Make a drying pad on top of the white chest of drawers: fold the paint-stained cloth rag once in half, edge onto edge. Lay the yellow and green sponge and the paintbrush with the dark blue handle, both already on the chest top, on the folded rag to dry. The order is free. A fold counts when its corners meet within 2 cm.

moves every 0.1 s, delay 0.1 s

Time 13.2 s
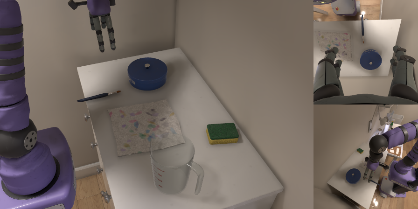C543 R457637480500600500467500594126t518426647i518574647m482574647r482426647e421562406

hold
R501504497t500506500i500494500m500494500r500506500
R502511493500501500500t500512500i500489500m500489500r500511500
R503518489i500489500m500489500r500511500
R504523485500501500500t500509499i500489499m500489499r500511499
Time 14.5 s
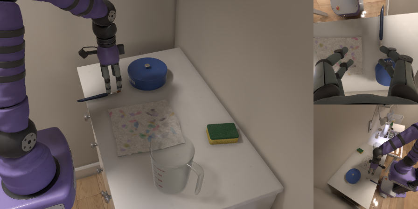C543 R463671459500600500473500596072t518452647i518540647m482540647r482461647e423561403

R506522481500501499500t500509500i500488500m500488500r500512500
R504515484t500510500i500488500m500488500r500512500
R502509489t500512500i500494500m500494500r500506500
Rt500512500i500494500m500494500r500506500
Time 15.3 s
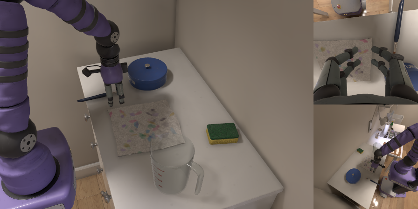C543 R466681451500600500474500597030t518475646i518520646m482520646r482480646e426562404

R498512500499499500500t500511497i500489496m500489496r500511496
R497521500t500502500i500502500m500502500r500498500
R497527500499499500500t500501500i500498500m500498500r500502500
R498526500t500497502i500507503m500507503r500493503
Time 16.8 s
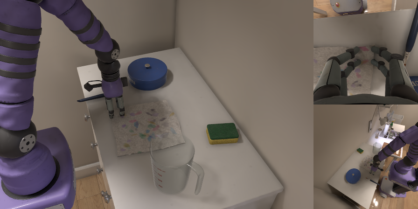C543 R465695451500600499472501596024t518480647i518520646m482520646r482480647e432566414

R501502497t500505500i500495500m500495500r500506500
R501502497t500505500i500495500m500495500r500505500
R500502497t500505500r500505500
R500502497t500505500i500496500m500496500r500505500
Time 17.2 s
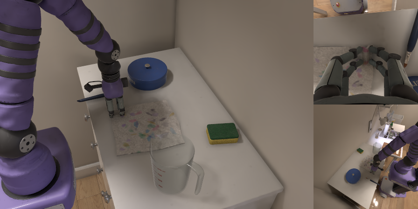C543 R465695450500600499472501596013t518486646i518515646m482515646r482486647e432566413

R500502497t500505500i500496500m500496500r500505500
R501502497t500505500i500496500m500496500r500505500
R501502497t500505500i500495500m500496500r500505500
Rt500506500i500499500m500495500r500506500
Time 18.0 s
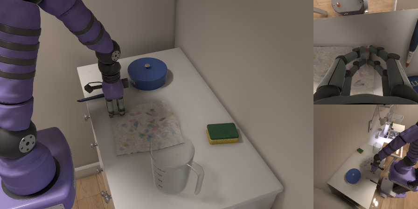C543 R466695449500600499472501596008t519492647i518515648m482511648r482493648e432566412

Rt500519491i500476488m500477487r500524486
R500502500t500526486i500465480m500465479r500534477
Rt500524485i500466479m500464477r500535475
Rt500523486r500534476
Rm500464478
Ri500466480
R499497499
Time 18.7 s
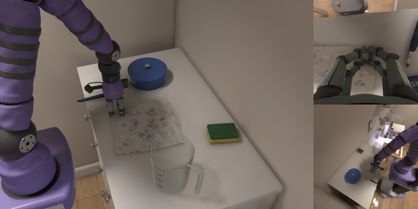C543 R466695449501600499472501596000t519496646i518512646m482511646r482494647e432566413

R500491498
R501484495501501500500
R502478492
R502475487
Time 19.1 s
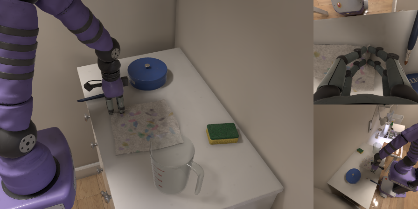C543 R466692448501600499472501596000t519496646i518512646m482511647r482494647e430564409

R504473482500501501500
R506476475
R507482469500501500500
R507490467
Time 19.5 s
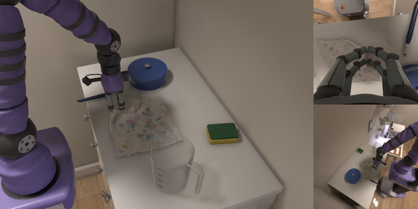C543 R468681440500600500474500596000t519496646i518512646m482511647r482494647e425560398

R506498469
R506503474
R505505479500501500500
R503504487
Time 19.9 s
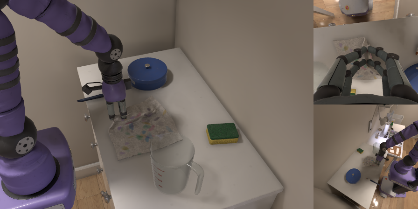C543 R471679426500600500474500597000t519496646i518512646m482511647r482494647e422559390

hold
R500500499499500500500
hold
hold
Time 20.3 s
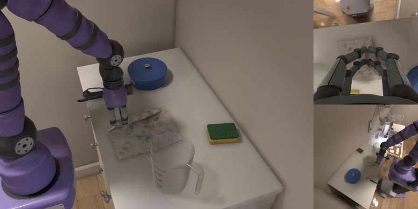C543 R471680423500600500475500597000t519496646i518512646m482511647r482494647e422559390

R500502496500497500500
R501505492500495500500
R501507489500494500500
R501508488500493500500
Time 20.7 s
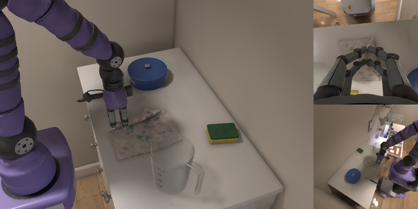C543 R472681421500600500471500596000t519496646i518512646m482511647r482494647e423559390

R500510486500493500500
R501512485500495500500
R501514486500497500500
R501514489
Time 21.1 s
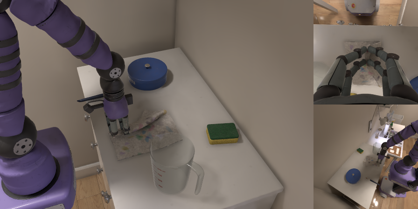C543 R472685415500600500462500592000t519496646i518512646m482511647r482494647e425559390

R500513493
R500511496
R500506498
hold
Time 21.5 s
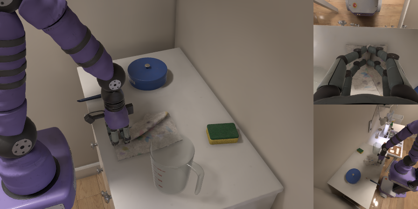C543 R473691412500600500461500592000t519496646i518512646m482510647r482494647e429560393

hold
R500500500
Rm500465478r500534477
R500499500t500514492i500475487m500474486r500523485
R500498500t500496498i500494496m500495496r500502495
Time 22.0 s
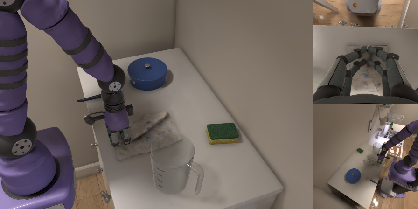C543 R472692411500600500461500592000t519496646i518512646m482511646r482494647e429560393

R500496500t500484501i500508500m500510500r500486500
R500494500t500482501i500511501m500513501r500484500
R500490501t500483501i500514502m500515501r500483501
R502486502t500493500i500507501m500507500r500491500
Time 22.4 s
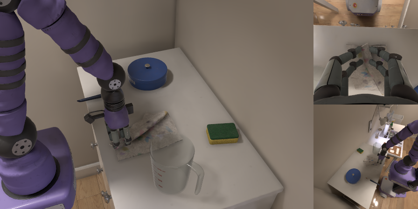C543 R472690412500600500461500592022t519481646i518518646m482518646r482482646e428560392

R504481504500499500500t500499500i500502500m500502500r500498500
R506476508500497500500t500502500i500499500
R512476515500493500500
R518480523500489500500
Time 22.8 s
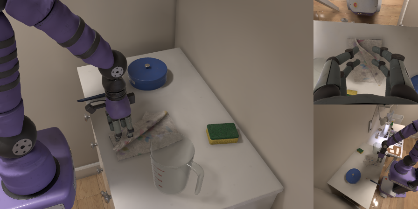C543 R475681414500600500458500591029t519477646i518523647m482523646r482478646e423559388

R521489527500485500500
R521496528500484500500
R522500527500484500500
R523501528500483500500
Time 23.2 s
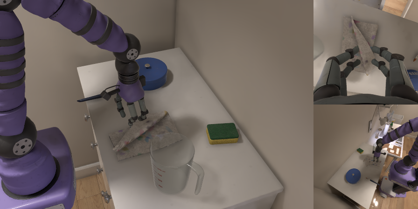C543 R484676426500600500439500579029t519478646i518522647m482523646r482478646e428560393

R523501529500483500500
R523502529501484500500e518510523
R522504528501487500500e518511522
R520507525500489499500
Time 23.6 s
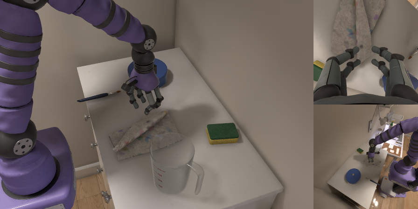C543 R494677439499600500421500561029t519478646i518522647m482523646r482478646e436564403

R517509520500493499500
R512509514
R505505507
R501501502
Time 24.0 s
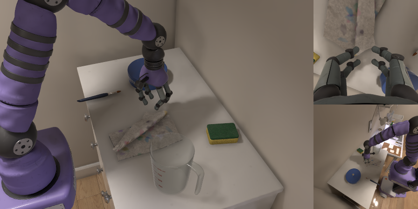C543 R500681447500600500416500555029t519478646i518522647m482523646r482478646e444569411

hold
hold
R498507503500498500500
R496515507500497500500
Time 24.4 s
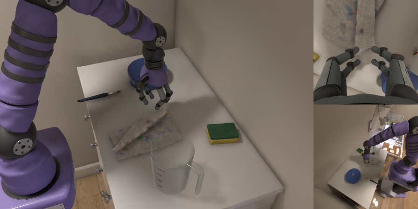C543 R500681448500600500416500554029t519478646i518522647m482522646r482478646e444569411

R496522509500496500500
R496526508500497500500
R498524505500498500500
R499519502
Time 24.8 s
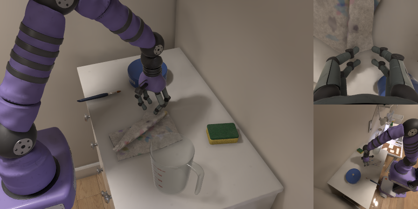C543 R499692451500600500413500550029t519478646i518522647m482523646r482478646e448572415

R499512500
R500507500
hold
Ri500499500m500499500r500501500
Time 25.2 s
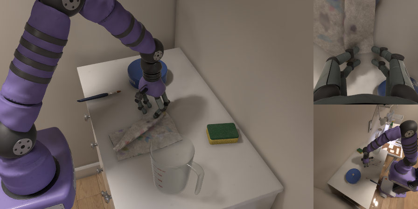C543 R499696451500600500413500550028t519478646i518522646m482523646r482478646e450575417

Rt500504499i500494498m500494498r500506498
Rt500507498i500489497m500489497r500511497
Rt500508498i500488497m500488496r500512496
Rt500506498m500490497r500509497
R500502499t500512496i500484493m500483493r500516493
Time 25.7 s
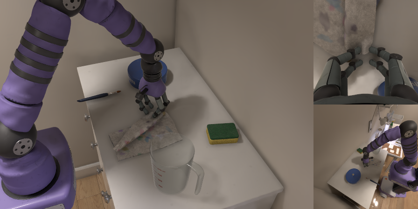C543 R499696451500600500413500550014t519484644i518513644m482514644r482487644e450575418

R501502499t500519491i500475486m500475487r500524487
R501502499t500519491i500475486m500478488r500522488
R502501498t500517492i500477488m500479489r500521489
R502502498
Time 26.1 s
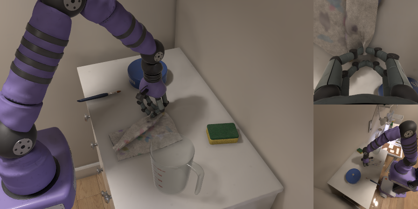C543 R499696451500600500413500550002t519489643i518507641m482505641r482495641e451575418

R502502498
R502502499t500517492i500476487m500479488r500522488
R503502498m500478487
R503502498
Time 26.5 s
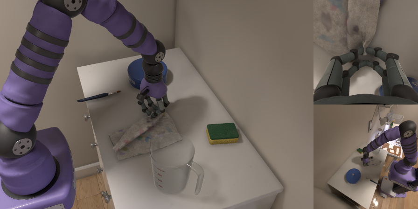C543 R500696451500600500413500550001t519490643i518507642m482505642r482495642e451575418

R502503498t500517492i500475487
hold
R501502499t500517492r500522487
Rt500518491i500474486
R501503499m500477487r500523487
hold
